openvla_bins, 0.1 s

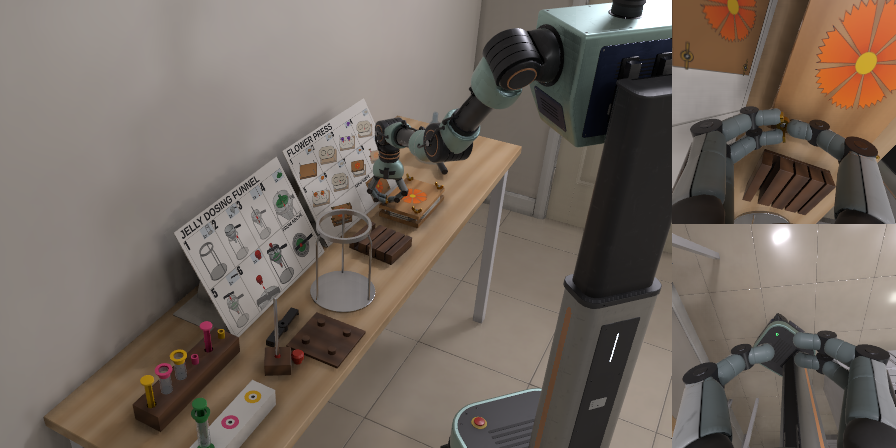R 891 -83 2149, -3 83 56, 85 32 -42, 19, tips 0 -18 129, 12 17 130, -12 18 131. L 151 -66 2214, -1 83 56, 97 14 -19, 3, tips 0 12 129, 12 -10 130, -12 -7 130. Base. Camera 1229, 1 -83 -56

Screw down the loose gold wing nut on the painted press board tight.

128 128 128 128 128 128 38 128 128 128 128 128 128 128 128 128 128 128 128 128 164 152 0 128 128 128 128 128 128 128 128 128 128 128 128
